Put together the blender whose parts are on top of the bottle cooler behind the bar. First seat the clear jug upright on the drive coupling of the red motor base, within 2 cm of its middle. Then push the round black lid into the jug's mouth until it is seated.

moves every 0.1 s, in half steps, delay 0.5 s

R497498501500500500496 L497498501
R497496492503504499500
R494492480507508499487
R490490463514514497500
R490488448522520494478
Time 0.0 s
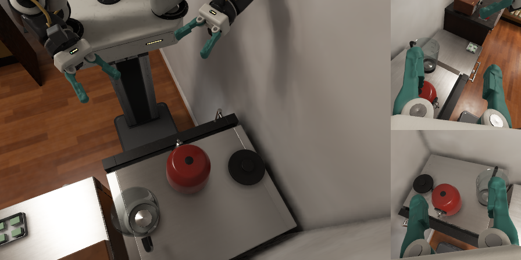C563 R461612331565550442438491422072e463587431 L506608359432529432431509572072e492552441

R489492441527524494500
R486500442527526494495
R485510445527526494500
R484518452527526494500
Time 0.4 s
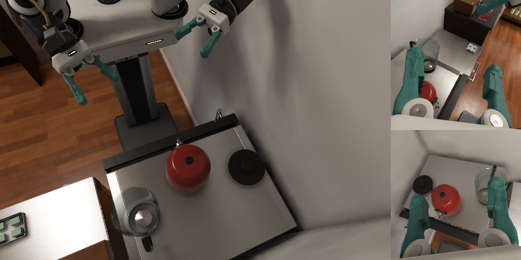C563 R461611326562553442433496426060e464586427 L506608360433529432431509572072e492552441

R485530459527526494500
R485540465526528496500
R485550469528528497500
R485562474528528495500
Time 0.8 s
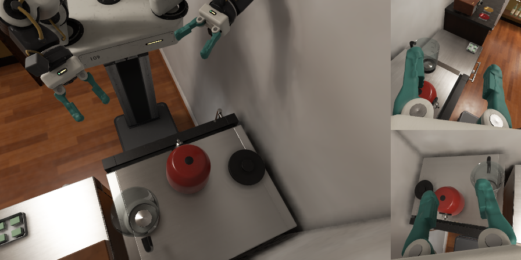C563 R459611315555561442423511438045e464582418 L506608359433529432431509572072e492552441

R484570478527526494500
R483572479527526494500
R484574482528528495500
R484574482528528495500
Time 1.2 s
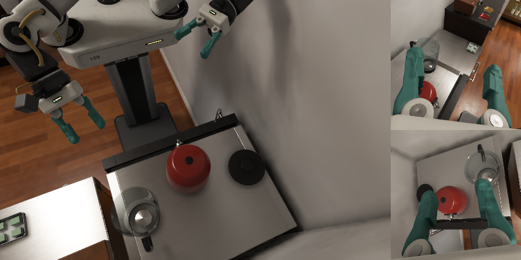C563 R456620305545572447412526460045e464582405 L506608359433529432431509572072e492552441

R486572483527526494500
R486574483527526494500
R488574482528526497500
R492574483528526497500
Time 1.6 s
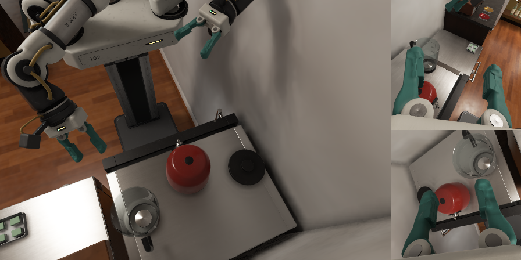C563 R453636300539580454408536484045e465585395 L506608359433529432431509572072e492552441

R498578484527526494500
R503580484525526493500
R509586484524524495500e496556455
R514592484521520496500
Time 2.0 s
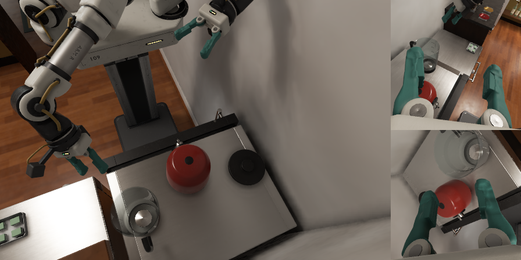C563 R451652295534587465409540510045e464591384 L506608359433529432431509572072e492552441

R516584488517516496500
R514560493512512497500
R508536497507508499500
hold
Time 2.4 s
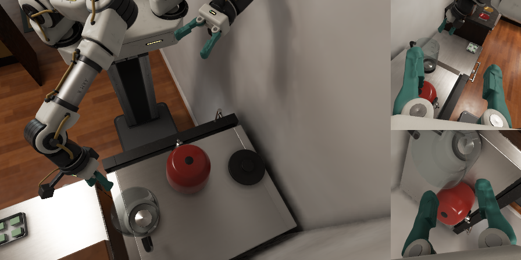C563 R451667292532591474414539532045e463597377 L506608359433529432431509572072e492552441

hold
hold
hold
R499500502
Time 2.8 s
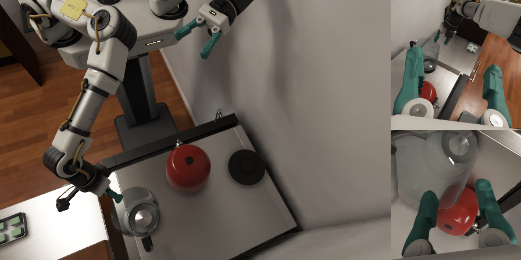C563 R455683289532593483418536545045e462607369 L506608359433529432431509572072e492552441

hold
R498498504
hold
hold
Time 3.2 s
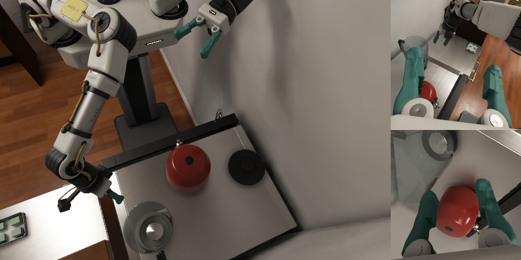C563 R455684289531593482419536546045e462608368 L506608359432529432431509572072e492552441

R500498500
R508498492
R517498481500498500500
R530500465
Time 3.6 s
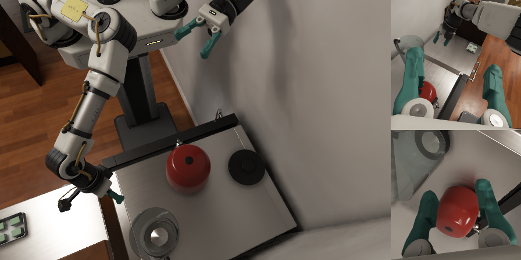C563 R455684289531593482419536546045e462608369 L506608359432529432431509572072e492552441

R538500453498496499500
R541498450498496499500
R540498454498496499500
R531498463498496499500
R521498477
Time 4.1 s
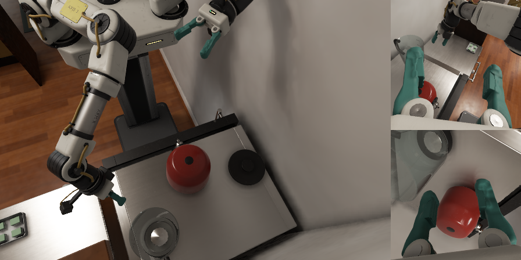C563 R457684287531593483418536545045e461609367 L506608359432529432431509572072e492552441

R512496488
hold
hold
hold
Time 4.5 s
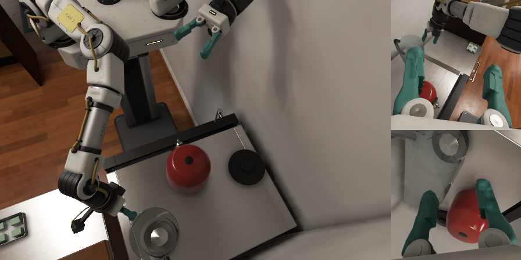C563 R467684276532593484417536543045e455615360 L506608359433529432431509572072e492552441

hold
hold
R497496501
hold
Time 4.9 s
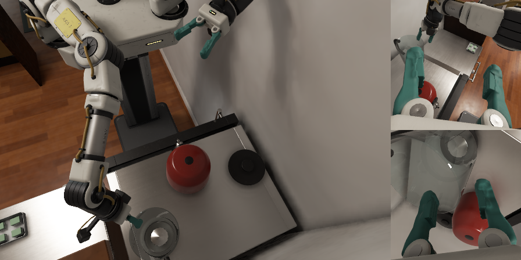C563 R469684273532593484417536542045e454616358 L506608359432529432431509572072e492552441

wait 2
R499512502
R502528501
R504538500
R504544500
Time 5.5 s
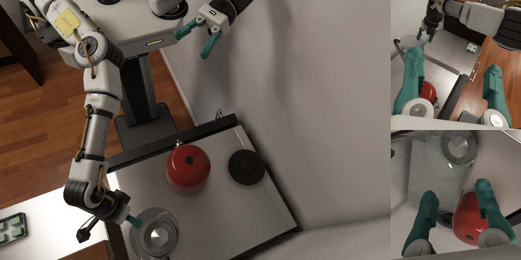C563 R469684273532593483417536542045e454616358 L506608359432529432431509572072e492552441

R504546500
R503546499500500500500
R502538501
R502530501500500500460
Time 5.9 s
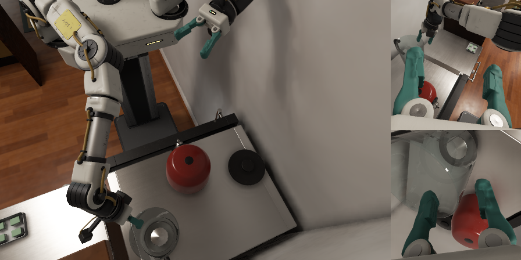C563 R470688273532593483417536542045e453618358 L506608359432529432431509572072e492552441

R499518502500500500460
R499506502498500499460
R499500502498500499461
hold
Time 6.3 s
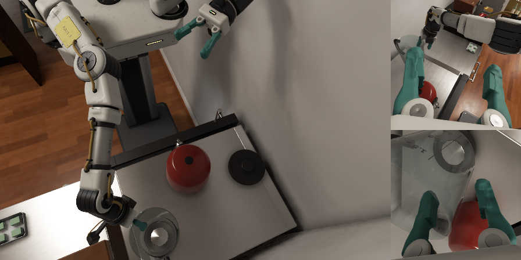C563 R471699272532593484417536542045e450625355 L506608359433529432431509572072e492552441

hold
hold
hold
hold
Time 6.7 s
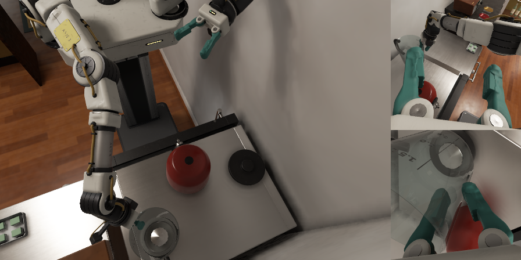C563 R471702272532593484417536542004e449627355 L506608359432529432431509572072e492552441

R499484502
R499470502
R499450502
R498438504
R499442502
R499458502
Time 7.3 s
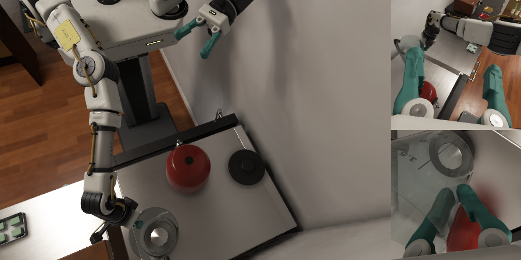C563 R471702272531594484416535542003e449627355 L506608359432529432431509572072e492552441

R500476500
hold
hold
R498494504498500495500
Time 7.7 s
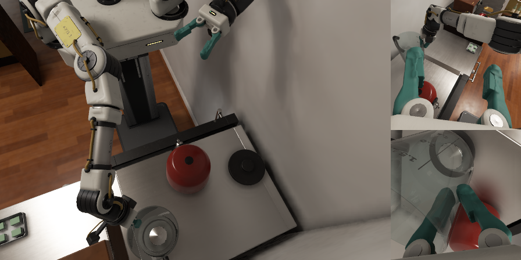C563 R471693272531594485416535542003e452621357 L506608359432529432431509572072e491552441

R498492504
hold
R499492502495500496500
hold
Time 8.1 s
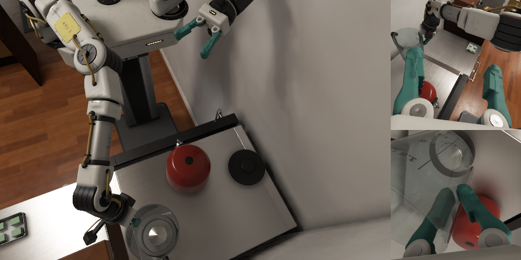C563 R471689272531594484416534542003e452620357 L506608359432529432431509572072e492552441

R501484507498498495500 L504508502500498500500
R504466515500496496500 L512524497503494499500
R509442528497492497500 L524546491507488499500
R515420540496486498500 L537568486510482498500
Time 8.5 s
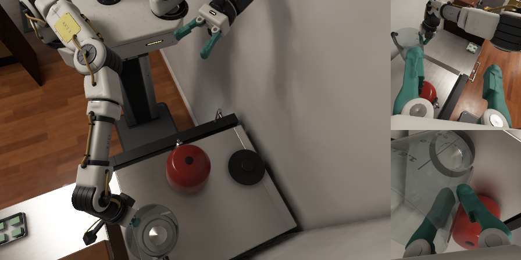C563 R471689272532594484416535542003e452619357 L506608359432529432431509572072e491552441

R522406549497484497500e532452540 L547582483512478497500
R523400552497484497500e528450541 L550590480514476497500
R524406559497482497500e525446548 L549592478514474497500
R529416569497480497500e522444553 L549592478514474497500
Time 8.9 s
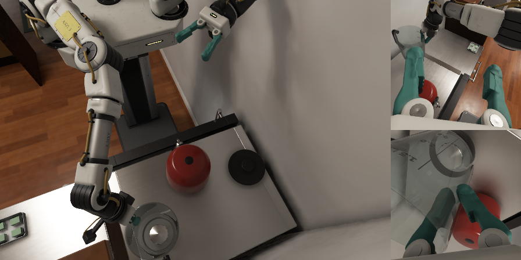C563 R472685274533593485416536540003e455615360 L508612358435530431429508570072e495552438

R534434582498480495500 L548592480515474496500
R537456595500482496500 L550592480513474495500
R542478604499484497500 L550592480513474495500
R546492605499484497500 L551592479515474496500
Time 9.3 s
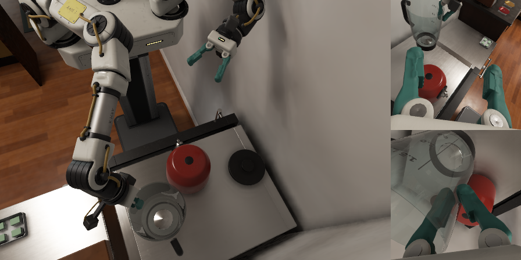C563 R476667284534593488412536530003e462604370 L518630353446537425419502559072e506555429

R543502597502482496500 L551590479515474496500
R534510587502484496500 L549590478515474496500
R524518565500488496500 L545588478512474497500
R512528538 L544586480512476497500
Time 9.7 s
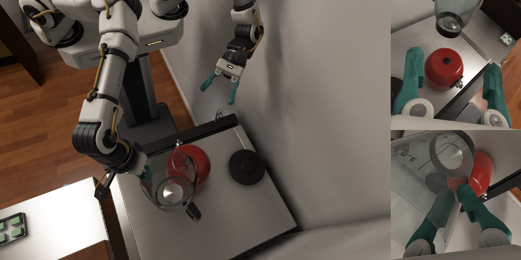C563 R484656302536593492409537517003e467594387 L529650348460546420410499544072e518562418

R503528514 L538572484512480497500
R497522503 L527554488509484495500
R497512503 L516530494506488496500
L504510500
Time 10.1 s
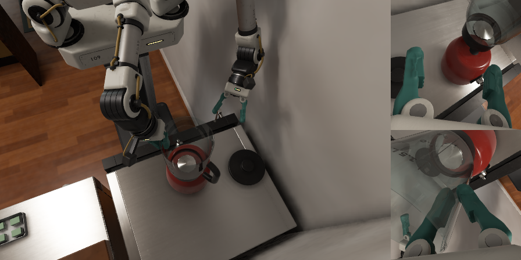C563 R492657319537593495407537508003e469592399 L539667343473554420405497530072e525570411

hold
R497498503501500498500
hold
R497498501
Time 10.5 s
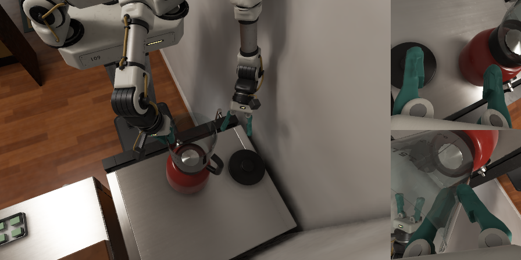C563 R494664324537593497407537506003e470593402 L548685339486561422401497515072e531582403

hold
hold
L495494502
L495494502
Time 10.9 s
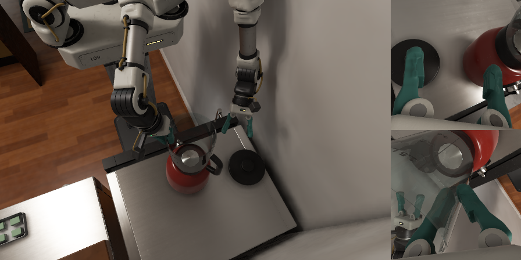C563 R494664324537593496407537506003e470593402 L548685339488561422401497513072e531582403

hold
hold
R499500502502500501539 L505514498500496500500
L517532492504492500500
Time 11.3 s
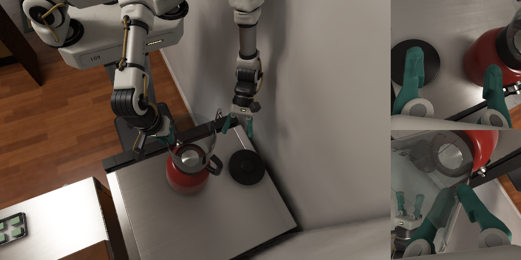C563 R494664324537593496407537506003e470593402 L548685339488561422401497513072e531582403

L528554486507486499500
L538572482510482498500e519560476
L543582482512478497500e518570473
L545584483512476497500e514574473
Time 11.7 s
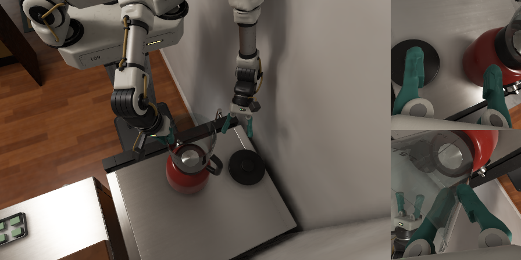C563 R494664324537593496407537506003e470593402 L548685339488561422401497513072e530582403

L543580482512476497500
R495496502 L540576485512478497500
R495480502 L532558488511482496500
R493460501 L521538492506488496500
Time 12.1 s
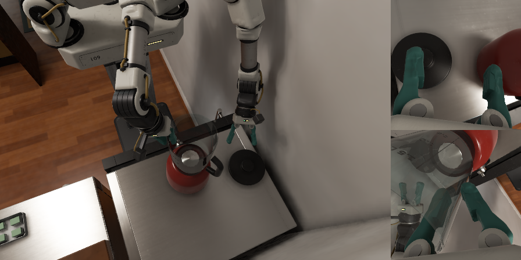C563 R494665324536593497407536506038e470594401 L557701335498567426400497500072e535595398

R488434501e492480508 L508518497
R479420502500500500504
R460426496
R435446484500500500509
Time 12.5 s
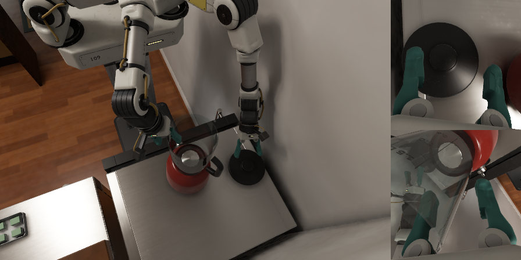C563 R494663324537593497407537506045e470593402 L566717331509573432401499485072e536609393

R415470474
R404488469502500501506
R398496468
R399496471500500500505
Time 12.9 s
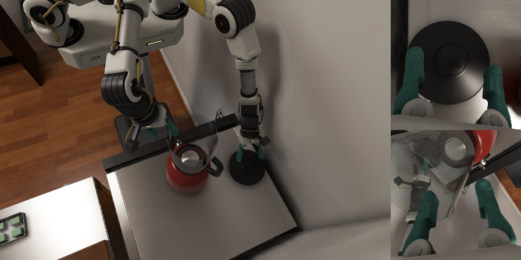C563 R491650324537593497407537506046e468589404 L567720330512573433401500483072e535612392

R401496472
R403496473500500500505e482502446
R405496473
R413498475
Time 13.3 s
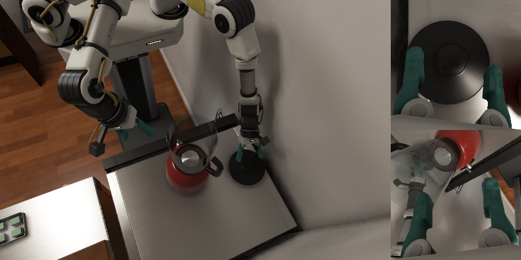C563 R474645318537593497407537506060e465584399 L567720330512573433401500483072e535612392

R431498478
R451498487
R476498496
R493498501
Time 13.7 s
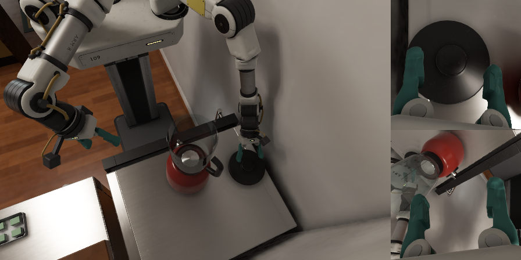C563 R451644311537593497407537506070e459582385 L567720331512573433402500483072e535612392

hold
hold
hold
hold
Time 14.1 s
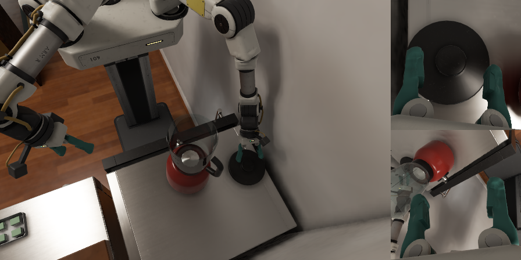C563 R440644308537593497407537506070e456582379 L567720330512573433401500483072e535612392

L500508496
L501522487502500501496
L501534483
L503540484500498500494
L500536489
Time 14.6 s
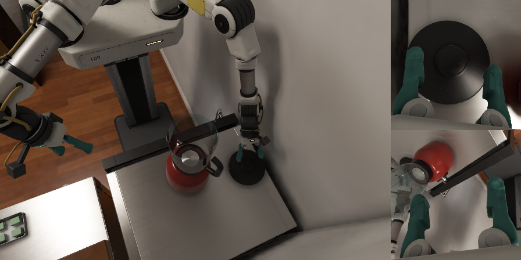C563 R440644308537593497407537506070e456582379 L567720330512573433401500483072e535612392

L498528495
L498516499
L497508501500500500460
L497504503500500500460
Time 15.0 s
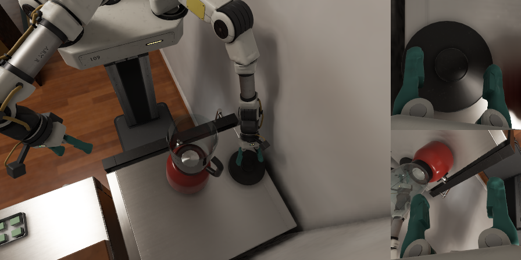C563 R440644308537593497407537506070e456582379 L568724328511574434401500483072e535618392

L497502503498500499460
L498504504500500500490
L498504504500500500490
L498504504500500500490
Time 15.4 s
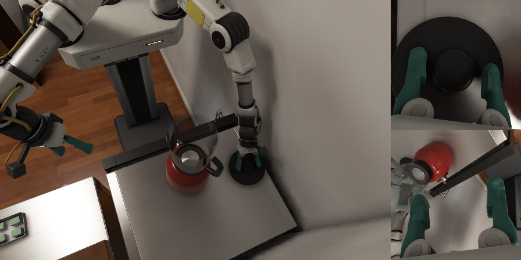C563 R440644308537593497407537506070e456582379 L568731326512574434402500482066e535625392

hold
hold
hold
hold
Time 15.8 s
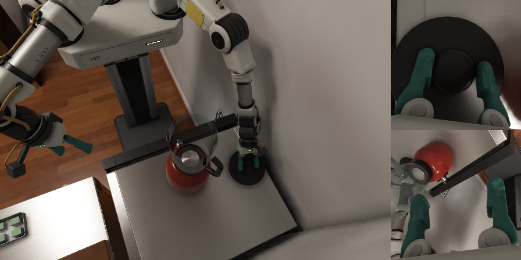C563 R440644308537593497407537506070e456582379 L568731326512574433402500482050e535626392

hold
L498488504e504490502
L498470504e505470502
L497450501e506454501
L497440501
L497446501
L497462503
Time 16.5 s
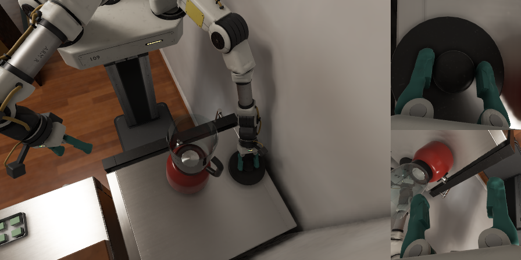C563 R440644308537593497407537506070e456582379 L568731326512573433402500482050e535626392

L497478501
hold
hold
hold
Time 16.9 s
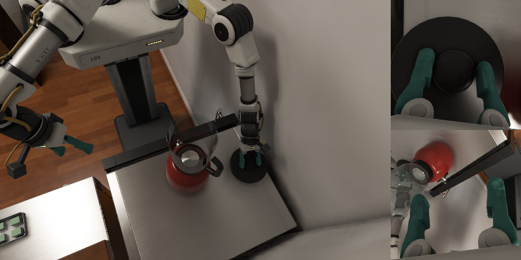C563 R440644308537593497407537506070e456582379 L568721326512574433402500482050e536615392

hold
hold
L495476502501504498500
L493454501501508498500
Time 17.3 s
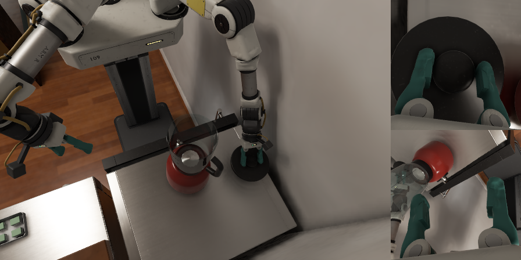C563 R440644308537593497407537506070e456582379 L568718326512574433402500482050e535613392

L488426501500514500500
L485406500499518502500e502430525
L483392499500520500500e494422528
L482390501500522500500
L482388501499522502500
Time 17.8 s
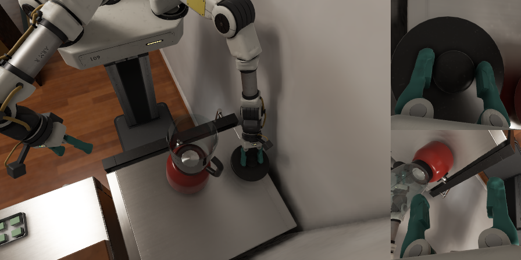C563 R440644308537593497407537506070e456582379 L568715326511574433401500484050e535608393

L483388499501522503500
L483388499502522501500
L483388499500522500500
L483388499500522500500
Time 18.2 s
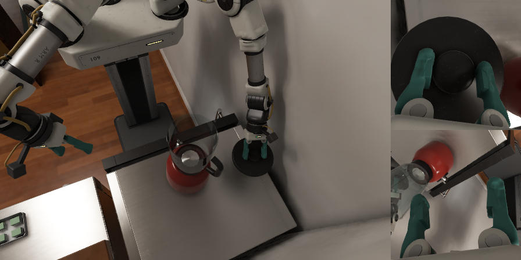C563 R440644308537593497407537506070e456582379 L565696326503574432400501496050e533592398

L483388499500522500500
L480388500499522502500
L476390500499522502500
L458398497502524501500
